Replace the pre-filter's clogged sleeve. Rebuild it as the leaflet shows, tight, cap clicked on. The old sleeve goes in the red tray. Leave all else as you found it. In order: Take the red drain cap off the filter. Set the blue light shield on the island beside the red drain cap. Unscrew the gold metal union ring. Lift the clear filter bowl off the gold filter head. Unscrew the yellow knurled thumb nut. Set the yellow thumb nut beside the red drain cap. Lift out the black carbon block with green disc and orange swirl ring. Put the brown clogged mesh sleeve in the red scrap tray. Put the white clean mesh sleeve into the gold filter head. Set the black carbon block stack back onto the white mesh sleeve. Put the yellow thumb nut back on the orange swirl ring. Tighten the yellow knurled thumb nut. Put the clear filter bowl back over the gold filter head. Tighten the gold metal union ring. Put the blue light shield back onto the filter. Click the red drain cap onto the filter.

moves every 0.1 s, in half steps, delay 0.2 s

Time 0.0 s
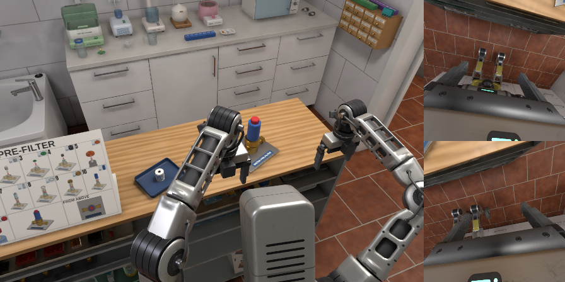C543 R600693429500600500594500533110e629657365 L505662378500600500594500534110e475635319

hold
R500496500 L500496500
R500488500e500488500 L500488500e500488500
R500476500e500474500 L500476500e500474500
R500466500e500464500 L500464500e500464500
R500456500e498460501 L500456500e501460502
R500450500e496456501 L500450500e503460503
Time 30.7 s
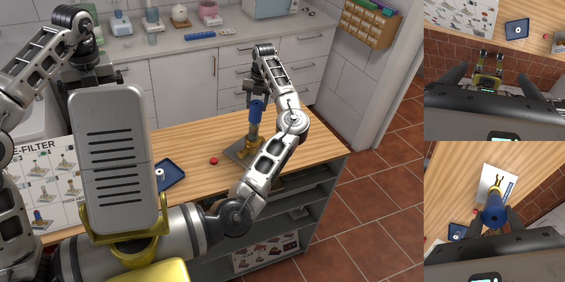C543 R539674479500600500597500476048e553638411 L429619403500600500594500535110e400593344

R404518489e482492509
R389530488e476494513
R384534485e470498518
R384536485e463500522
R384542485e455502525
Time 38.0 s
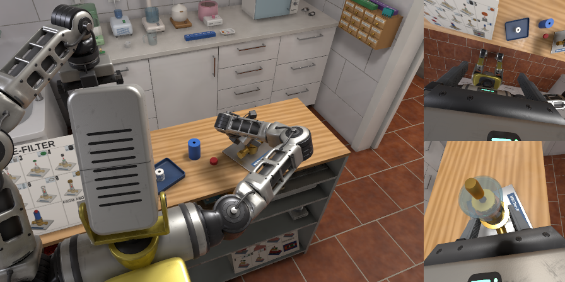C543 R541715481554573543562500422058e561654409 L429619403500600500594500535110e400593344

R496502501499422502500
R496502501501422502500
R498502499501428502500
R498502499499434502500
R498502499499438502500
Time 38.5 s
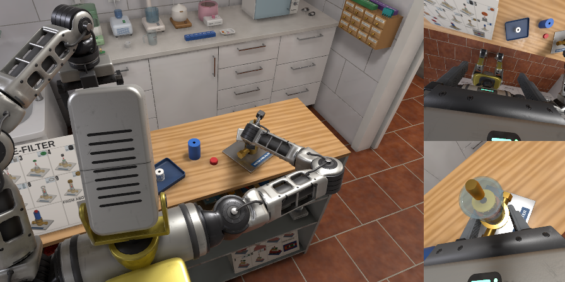C543 R540715481509573567599499487058e577663387 L430619403500600500594500535110e400593344

R499502498501442502500
R499502498501444502500
R499502498500444500500
R499502498498444501500
R499502498498442501500
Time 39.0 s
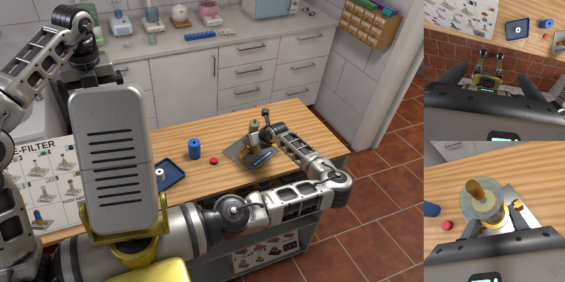C543 R539715481470573561589500545058e580665380 L429619403500600500594500535110e400593344

R501502498498436501500
R501502498498430501500
R501502498498432499500
R501500498498438499500
R501500498499454498500
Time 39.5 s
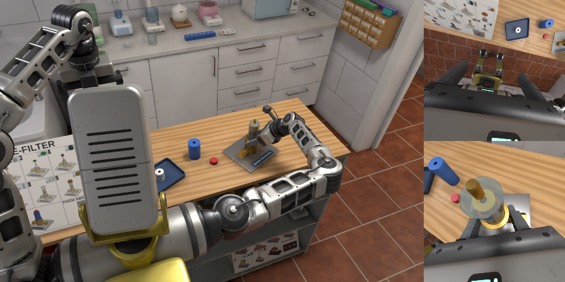C543 R539715480440573533548500588058e575662391 L429619403500600500594500535110e400593344

R502500499499474498500
R504500499499488498500
hold
hold
R504500501499510498516
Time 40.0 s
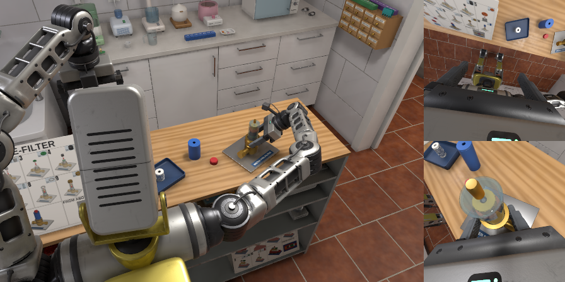C543 R539715480432573509513500599058e566661405 L429619403500600500594500535110e400593344

R504502501499522498500
R502502501498540499500
R501500502498554501500
R501500502500566500500
R503500503499574498500
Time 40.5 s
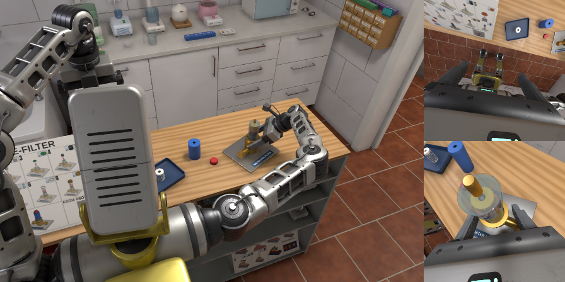C543 R539715480435573520529500596074e571661398 L430619403500600500594500535110e400593344

R501498504500572500500
R499498502501564502500
R501500502500558500500
R502502501500558500500
R502500501500558500500
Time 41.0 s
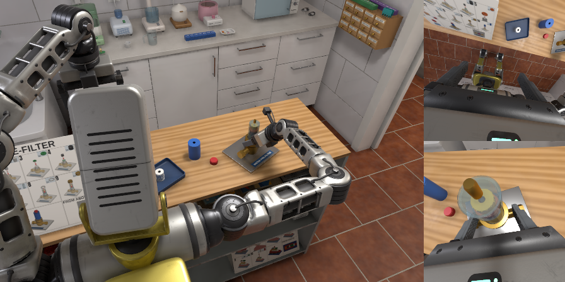C543 R539715481460573555581500559074e580664381 L429619403500600500594500535110e400593344

R504500501498560501500
R505500503501562502500
R505502503500566500500
R504500501500572500500
R504498501502578499500e464486568
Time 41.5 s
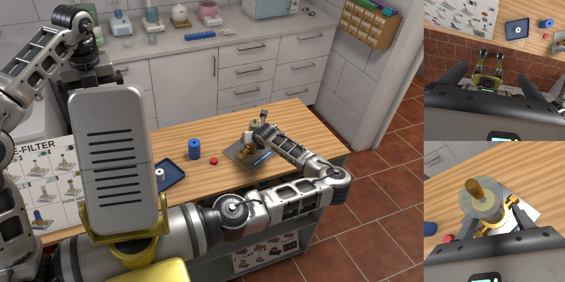C543 R540715481495573568600500507074e579664382 L429619403500600500594500535110e400593344

R504500499502580499500
R504500499501580502500e441480580 Le499500498
R506500498501580502500
R505498497500580500500
R502502493498580501500
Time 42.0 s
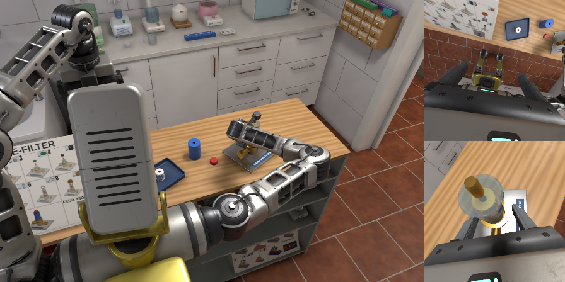C543 R541716481541573554580500439074e568660401 L429619403500600500594500535110e400593343

R501500496500580500500e421496561
R501500496500580500500
R499498498500578500500
R501500496500570500500
R501500496500560500500
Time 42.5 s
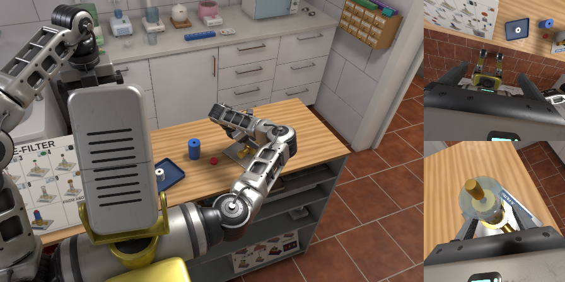C543 R542715480567573510515500401074e548659419 L429619403500600500594500535110e400593343

R501500498500542500500
R500500500500524500478
R502500501500502500500
R502500501500480500500
R503500503500460500500e545484482
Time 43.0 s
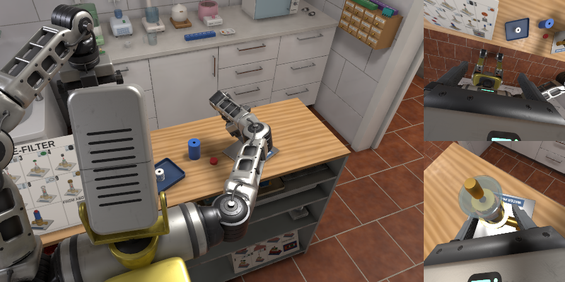C543 R541715479564573477466500406063e534663426 L429619403500600500594500535110e400593343

R503500503500446500500
R503500503500432500494
R502500506500424500500
R502500506500422500500e576486451
R502500506500420500500
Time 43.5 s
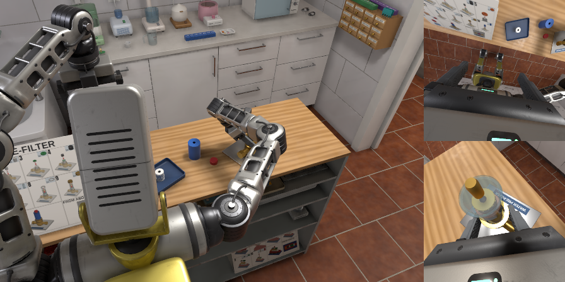C543 R541715480568573504507500400058e546660420 L429619403500600500594500535110e400593343

R501500504500420500500
R499500504501420502500
R499500504501420502500
R499500504501420502500
R499500502501420502500
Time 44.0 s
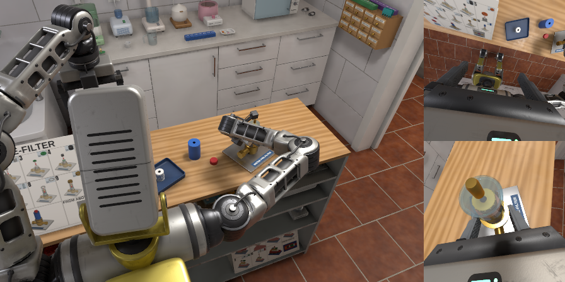C543 R541715480546573550574500432058e566660404 L429619403500600500594500535110e401593344

R499500502501422502500
R499500502501428502500
R498500501501434502500
R498500501501438502500
R498500501501442502500
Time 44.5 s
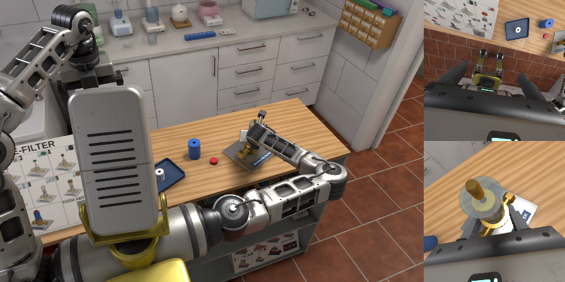C543 R540715481500574567600500500058e579664384 L429619403500600500594500535110e401593344

R500500500501444502500
R500500500501444502500
R500500500500442500500
R500502500500440500500
R500502500500434500500
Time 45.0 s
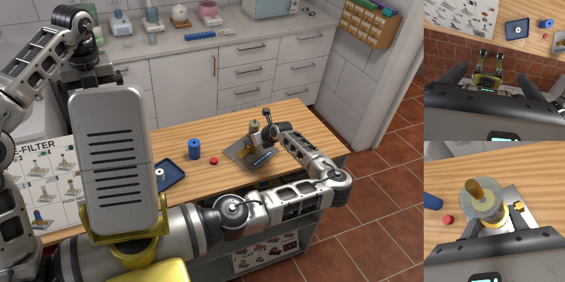C543 R539715481463573557584500554058e580664381 L429619403500600500594500535110e401593344

R499502498500428500500e461484572
R499500498499430498500
R500500500499440498500
R500500500499456498500e453496558 Le500502500
R500500500499474498500
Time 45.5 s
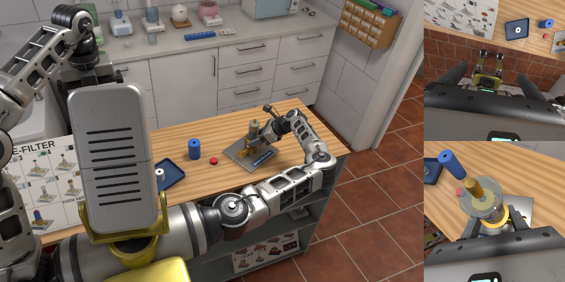C543 R539715480436573524535500594058e572661396 L429619403500600500594500535110e400592343

R500500500499488498500
hold
hold
R501500502500510500516
R501500502500522500500
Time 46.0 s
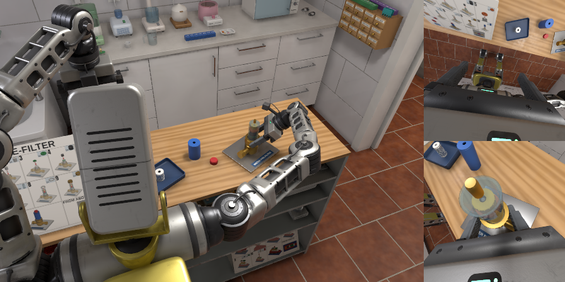C543 R539715480432573508513500599058e565661405 L429619403500600500594500535110e400592343

R502500501499538498500
R502500501499554498500
R502500501499568498500
R503500503500576500500
R501500504501570502500
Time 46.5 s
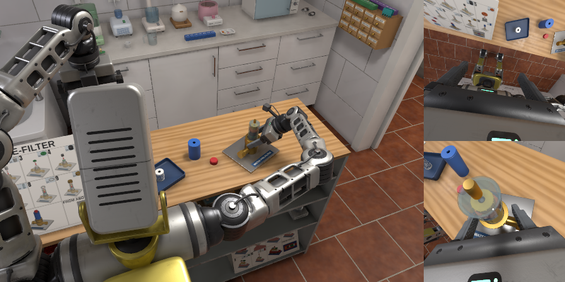C543 R539715480438573527540500592074e573661394 L429619403500600500594500535110e400592343

R501500502501562502500
R502500501500560500500e510510475
R502500501498558501500
R502500501498558501500
R504502501500560500500
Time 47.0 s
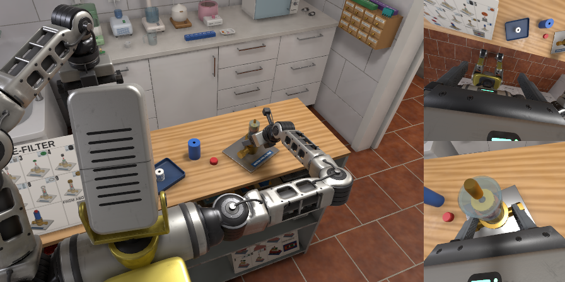C543 R540715481466573559587500550074e580664380 L429619403500600500594500535110e400593343

R504500501500564500500
R504500501500568500500
R505498503502574499500
R505498503502578501500e461484571 Le500498500
R504500501501580502500
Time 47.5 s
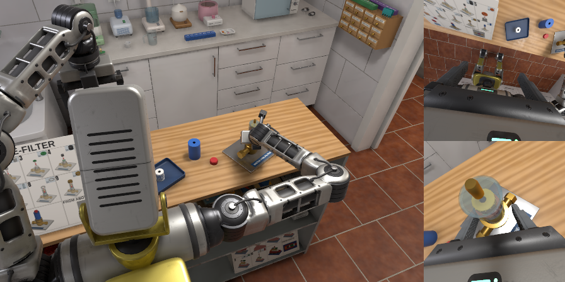C543 R540715481505574567600500494074e578663385 L429619403500600500594500535110e401593344

R506498498500582500500
R503502495498582501500
R503500497500580500500
R503502495500580500500e424494566
R501500496500580500500
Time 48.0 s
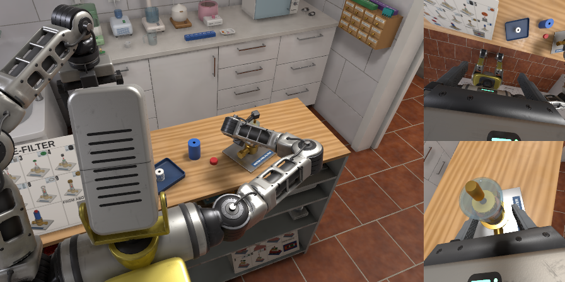C543 R541715481550573546568500427074e564660406 L429619403500600500594500535110e401593343

R501500496500578500500
R501500496500576500500
R501500496500570500500
R499500498500558500500
R501500498500540500500
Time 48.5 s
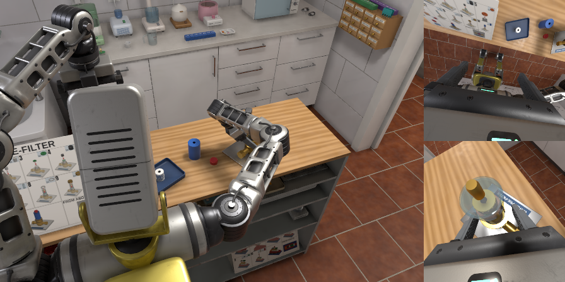C543 R542715480568573499499500400074e544661422 L429619403500600500594500535110e400593343

R502500499500522500478
R502500499500500500500e501494502
R501500502500478500500e524486489
R501498504502460499500
R501498504502444499500
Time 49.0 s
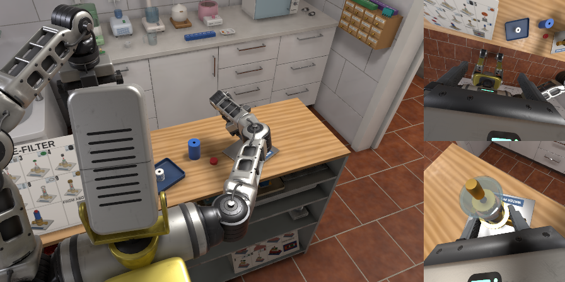C543 R542715479564573478468499405059e534663426 L429619403500600500594500535110e400593343

R502498506502432499500
R502498506502424499504
R502498506502422501500e576486451
R499498504501422502500
R499498504501422502500
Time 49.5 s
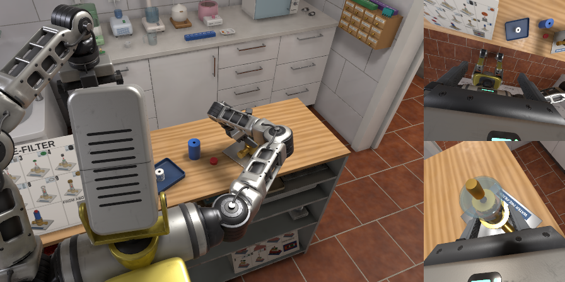C543 R542715480566573516523499403059e551660418 L429619403500600500594500535110e400593343

R499498504501420502500
R499498504501422502500
R499498502502422501500
R499498502502422501500
R498498501501424502500
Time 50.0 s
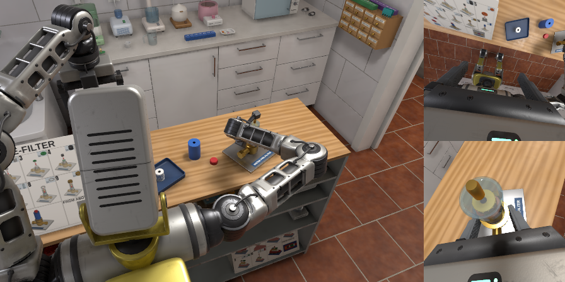C543 R541715481537574557584500446059e570661399 L429619403500600500594500535110e401593344

R498500501501428502500
R498500501501434502500
R498500501500440500500
R500500500500444500500
R500500500500444500500
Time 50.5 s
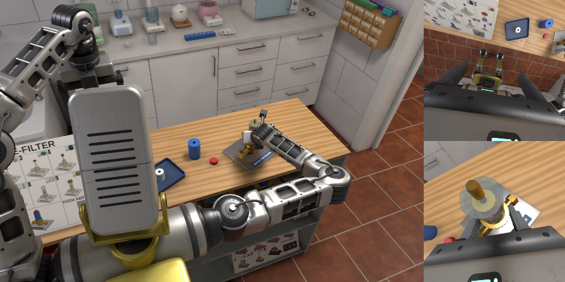C543 R540715481490573567599500514059e580664381 L429619403500600500594500535110e401593344

R500500500500444500500
R500500500500442500500
R499500498500440500500
R499500498498432501500
R501500498498426501500e461484572
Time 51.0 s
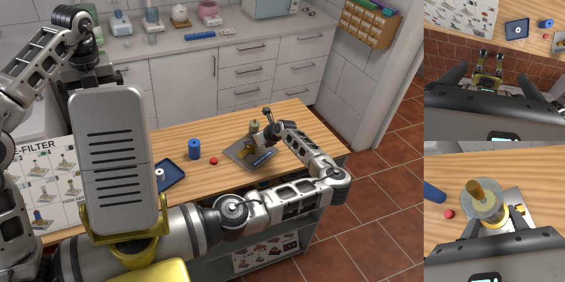C543 R539715481456573552577500564059e579664382 L429619403500600500594500535110e401593344

R501500498500432500500
R502500499500442500500
R502498499500458500500e455496558 Le500502500
R502498499500476500500
R502498499500490500500
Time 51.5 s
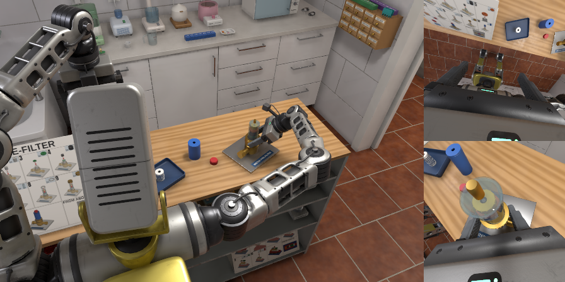C543 R539715480434573516523500597059e569662400 L429619403500600500594500535110e400592343

hold
hold
R502498501500510500515
R502498501500522500500
R502502501499540498500
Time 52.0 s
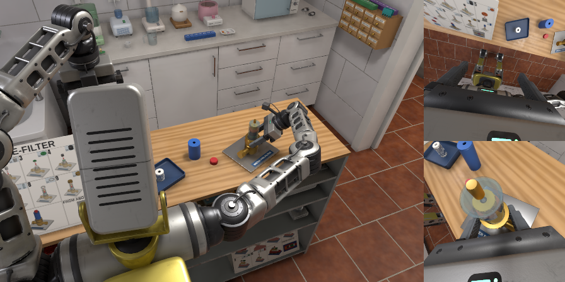C543 R539715480432573509512500599059e566661405 L429619403500600500594500535110e400592343

R502502501499554498500
R502500501500566500500
R503500503500574500500
R501500502501572502500
R499498502501564502500e514512461
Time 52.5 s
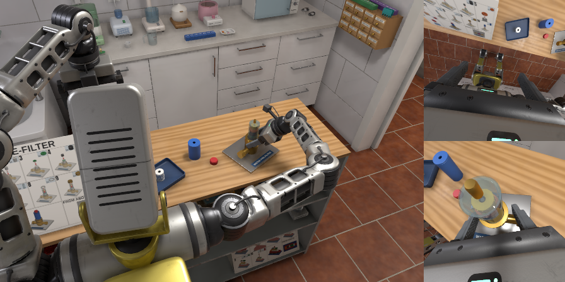C543 R539715480442574535552500585074e576662390 L429619403500600500594500535110e400592343

R501500502498558501500
R502500501498558501500
R504500501500558500500
R504500501500560500500
R503502503501564502500
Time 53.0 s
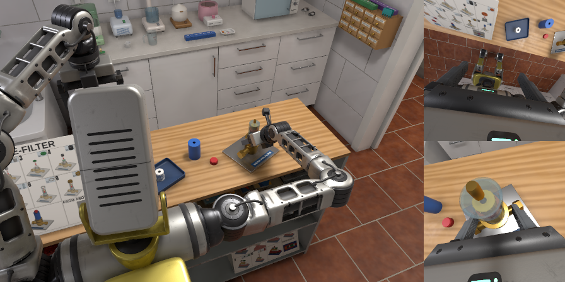C543 R540715481473574562592500540074e580664380 L429619403500600500594500535110e400593344

R505500503501568502500
R504500501500574500500
R504500501500578500500e461482572 Le498500501
R504498501500580500500
R506496500502582499500
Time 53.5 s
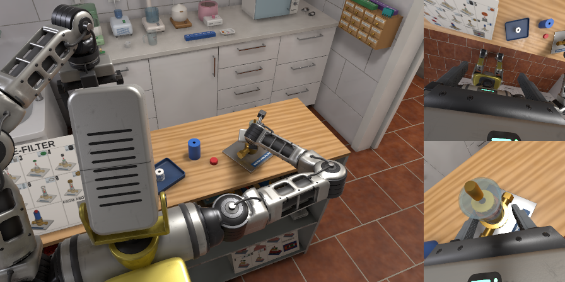C543 R541715481514574566598500479074e577663388 L430619403500600500594500535110e400593344

R503504495500582500500
R503500495500580500500
R503500495500580500500
R503500495500580500500e426496555
R501500496500578500500
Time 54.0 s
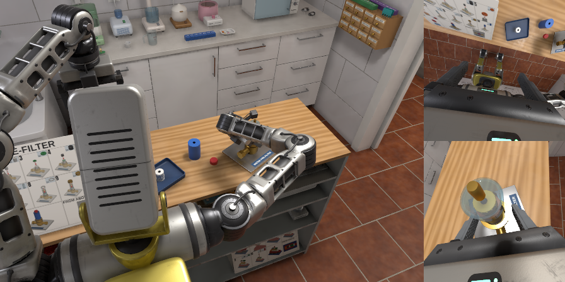C543 R542715481557573538556500417074e560659410 L429619403500600500594500535110e400593344

R499500496500576500500
R501502496500570500500
R501500498500558500500
R502498499500540500500
R502500499500522500478
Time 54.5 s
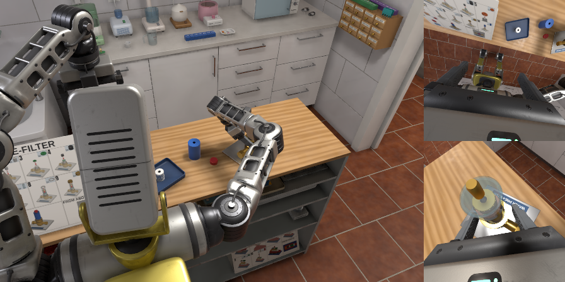C543 R542715479568573490486500401074e540661423 L429619403500600500594500535110e400593344

R502500499500500500500
R501500502502480499500
R501498504502460499500e545480482
R501498504500444500500
R502498506500430500500
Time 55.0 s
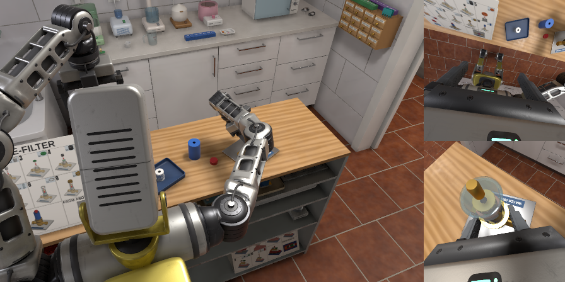C543 R542715479566573481473500404058e536662425 L429619403500600500594500535110e400593344

R502498506501422502500
R502498506501422502500
R499498504500422500500
R499498504502422499500e572496437
R499498504501420502500
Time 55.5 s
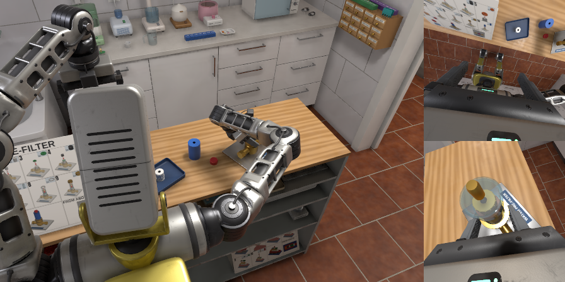C543 R542715480563573525538500407058e555659415 L429619403500600500594500535110e400593344

R499498504501422502500
R499498502501422502500
R499498502501422502500
R499498502501422502500
R498500501501428502500
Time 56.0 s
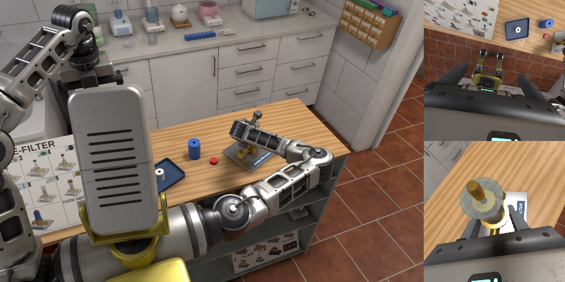C543 R541715481528574562591500459058e573661395 L429619403500600500594500535110e400593344

R498500501501434502500
R498500501501440502500
R500500500501444502500
R500500500500444500500
R500500500500444500500
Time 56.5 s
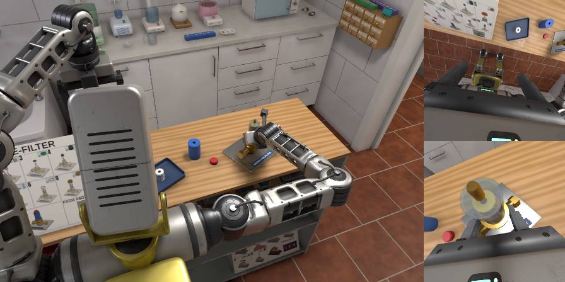C543 R540715481483574566597500525058e580664380 L429619403500600500594500535110e400593344

R500500500500442500500
R499500498500440500500
R501500498500432500500
R501500498500426500500
R501500498500432500500e451482579 Le500498500
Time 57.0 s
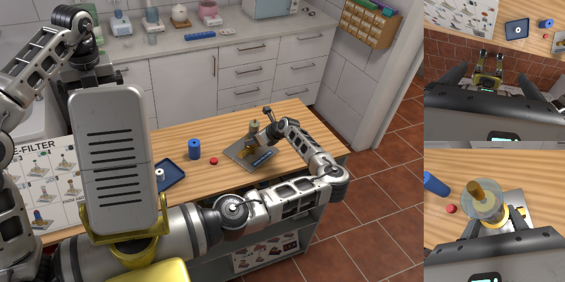C543 R539715481450573547568500573058e578663384 L429619403500600500594500535110e400593344

R502498499500442500500
R502498499500458500500
R502498499500476500500
hold
hold
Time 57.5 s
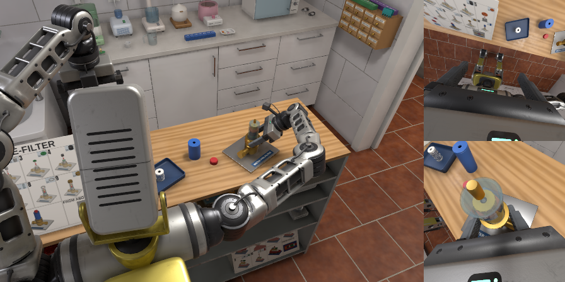C543 R539715480432573512517500599058e567661403 L429619403500600500594500535110e400593344

R502498501500502500516
R502498501500510500500
R502500501499522498500
R502502501499538498500
R502502501500554500500
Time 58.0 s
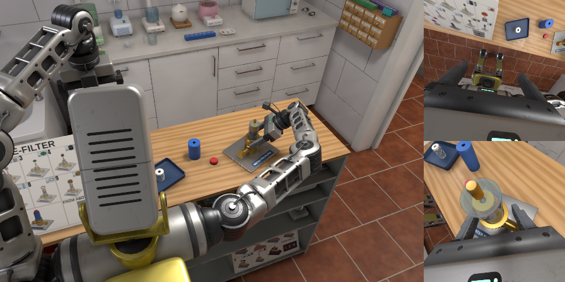C543 R539714480432573511516500599074e566661404 L429619403500600500594500535110e400593344

R502500501500568500500
R502500501500574500500
R501498502500570500500
R499498502500564500500
R501500502499560502500
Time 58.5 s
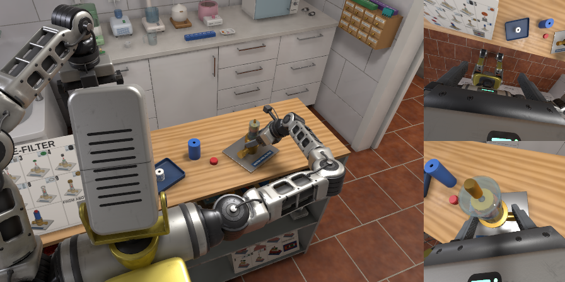C543 R540715480448574544564500577074e578663386 L429619403500600500594500535110e400593344

R502502501499558502500
R504502501500556500500
R502500501500560500500
R503500503500564500500
R505500503500568500500
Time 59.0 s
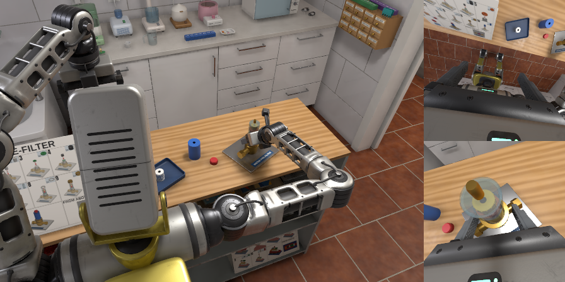C543 R540715481479573565595500530074e580664380 L429619403500600500594500535110e400593344

R504500501500574500500
R504498501500578500500
R504498501501580502500e450480578 Le500500500
R506500498500582500500
R505498497500582500500
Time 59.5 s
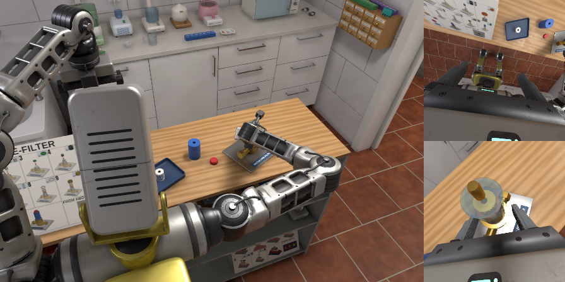C543 R541714481524573564594500465074e574662393 L429619403500600500594500535110e400593344

R503502495500580500500
R503502497500580500500
R503502495500580500500e424500558
R501500496500578500500
R501498496500576500500
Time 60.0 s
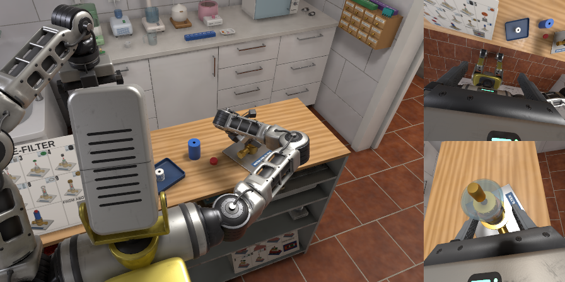C543 R542715480561573529542500409074e557659413 L429619403500600500594500535110e400593344

R501500496500570500500
R499500498500558500500
R499500498500540500500
R501500498500522500478
R502500501500500500500
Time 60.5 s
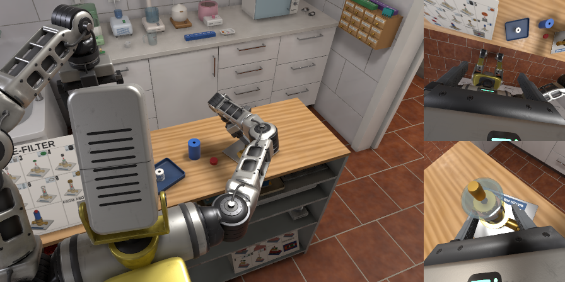C543 R542715479566573483476500403074e537662425 L429619403500600500594500535110e400593343

R501500502500480500500e523486492 Le500502500
R503500503502458499500
R503500503502444499500
R502500506502432499504
R502500506502424499500
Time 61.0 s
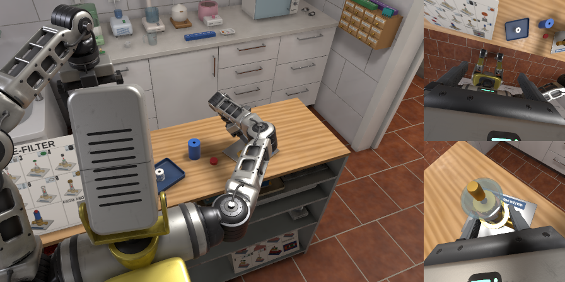C543 R542715479567573488482500402058e539661424 L429619403500600500594500535110e400593344

R502500506502420499500
R501500504500422500500e576492442
R499500504500422500500
R499500504501422502500
R499500504501420502500
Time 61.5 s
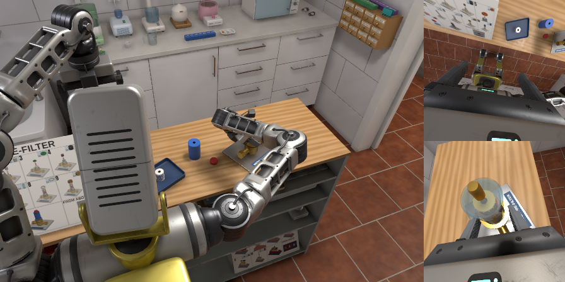C543 R541714480559573535551500414059e559658411 L429619403500600500594500535110e400593344

R499500502501420502500
R499500502501422502500
R499500502500424500500
R498500501500428500500
R498500501500434500500
